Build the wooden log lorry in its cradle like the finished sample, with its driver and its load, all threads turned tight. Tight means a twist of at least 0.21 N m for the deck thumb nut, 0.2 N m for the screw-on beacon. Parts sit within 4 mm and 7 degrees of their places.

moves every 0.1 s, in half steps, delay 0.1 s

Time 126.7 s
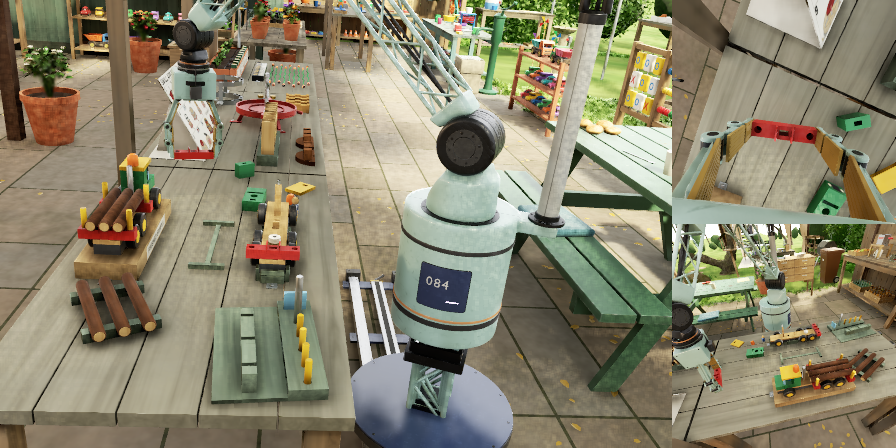C524 R405643693498600501595501531114e487481655

R557472414497506495500
R557476414497506495500
R557476412496506497500
R557478414496506497500
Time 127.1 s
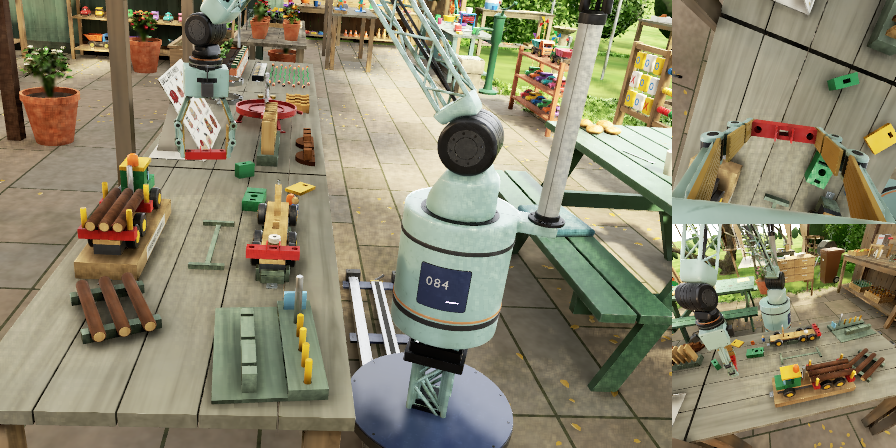C524 R418637675498600502597501526114e497469643

R557476414497506495500
R557478412497506495500
R557478412497506495500
R557478412496506497500
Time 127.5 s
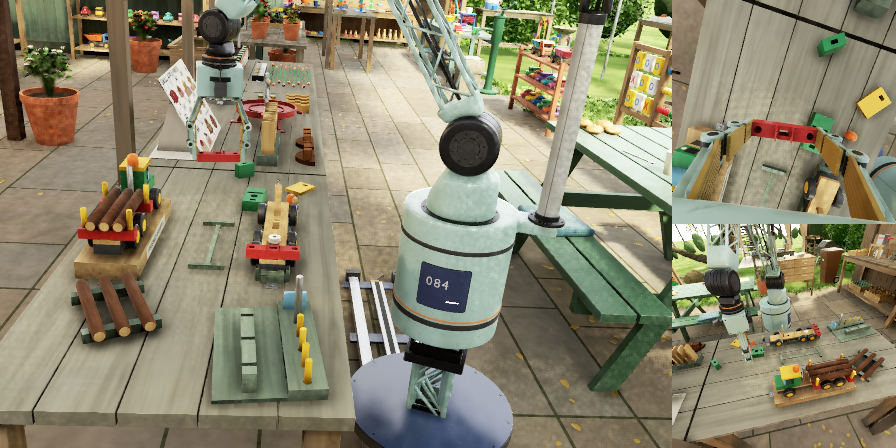C524 R430632656499600502598501521114e507460632

R557478412496508497500
R557476414496508497500
R557476412495506495500
R557478412495506495500
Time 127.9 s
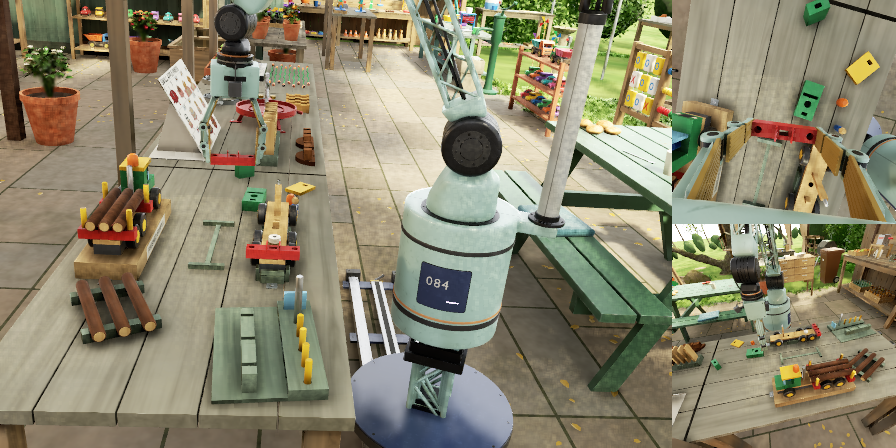C524 R443627637498600502599502516114e519452621

R557480412496506497500
R557480412496506497500
R557482412494506497500
R557488412494506497500
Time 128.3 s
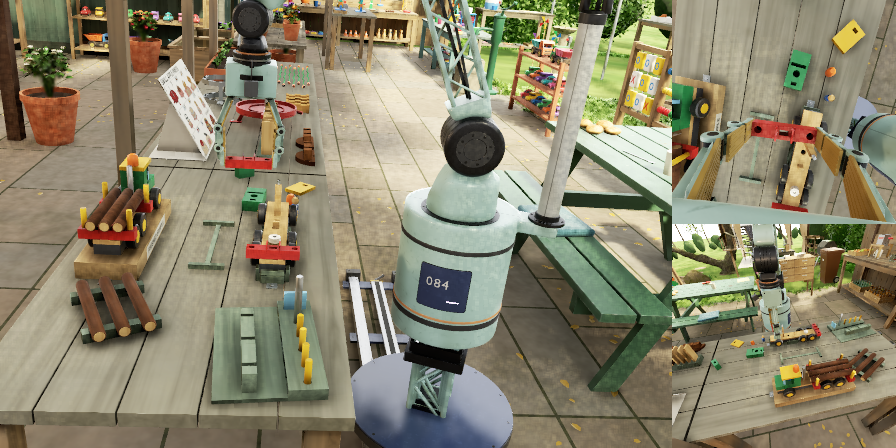C524 R456622618498600502599501511114e532446611

R557494412494506497500
R555508414496506497500
R552522420
R541542436494504497500
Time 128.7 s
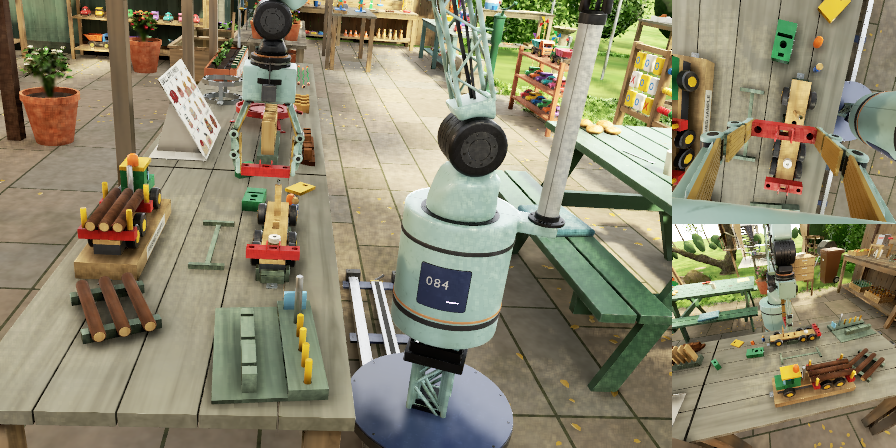C524 R468621599498600502600501506114e541443603

R528558456
R514566478
R503560492
R500550500
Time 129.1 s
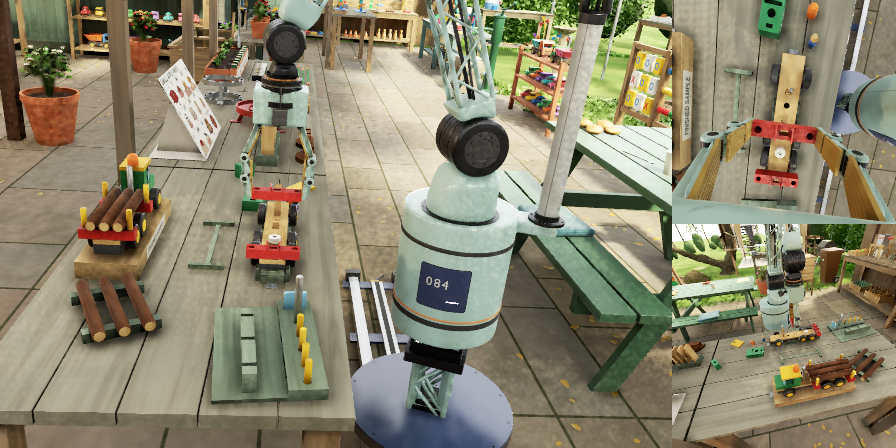C524 R475634589500600501600500505114e530447598

R500536500
R500524500
R500518500
R500512500
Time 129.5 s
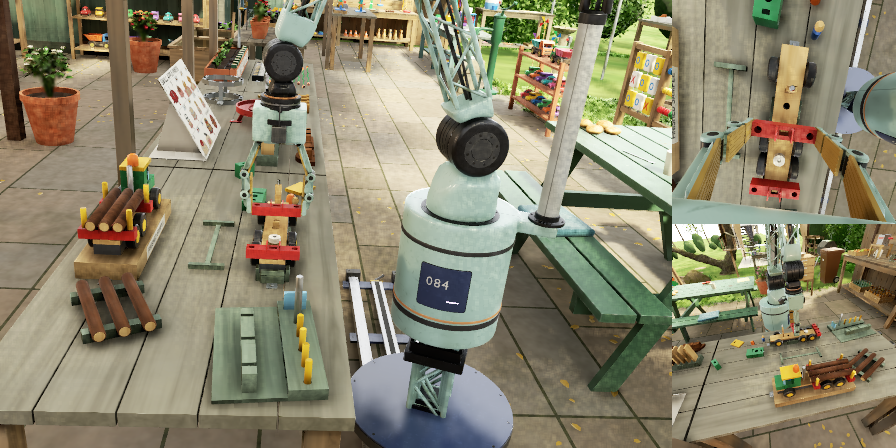C524 R475641589500600500600500505114e524449597

R500508498
hold
hold
hold
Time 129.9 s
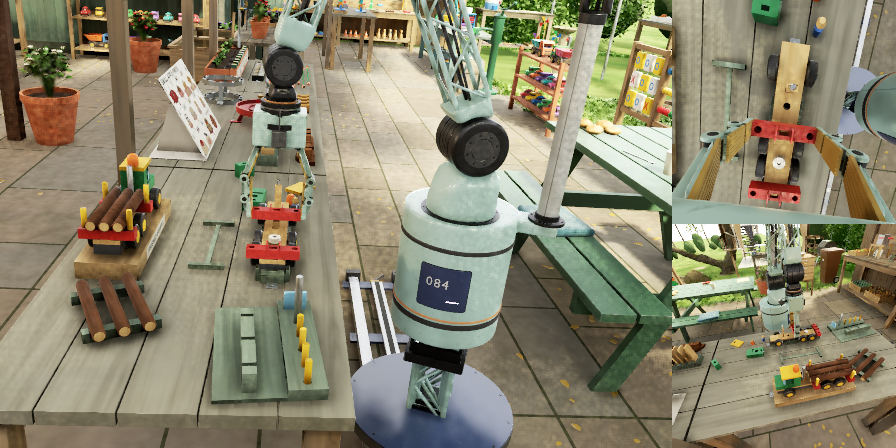C524 R475643589500600500600500505114e522450596

R500508500
R500516500
R500522500
R500522500
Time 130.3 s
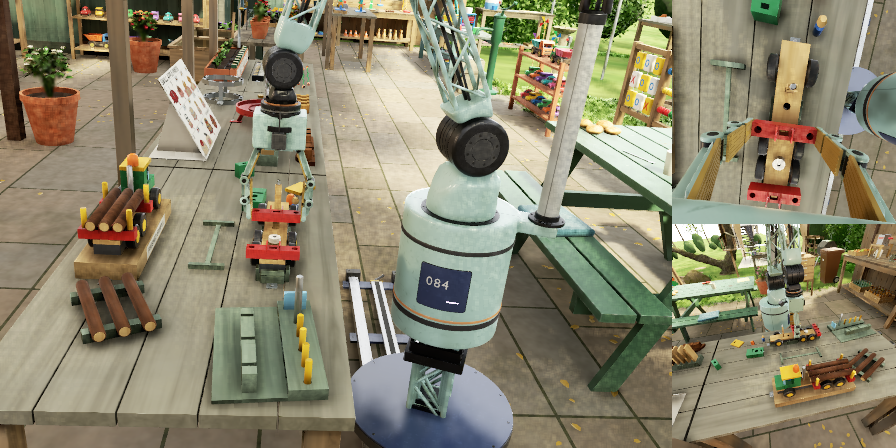C524 R475645589500600500600500505114e520451596

R498520500
R500516500
hold
hold
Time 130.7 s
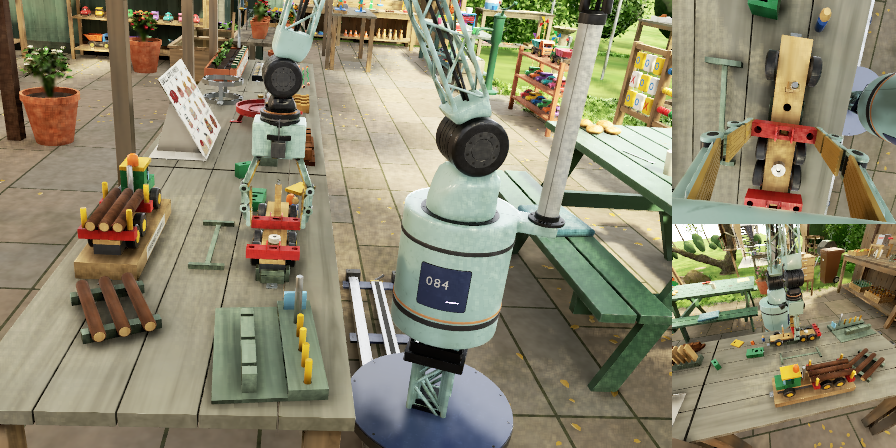C524 R475649589500600500600500505114e515454595

R500500500
hold
R500500500500500500513
hold
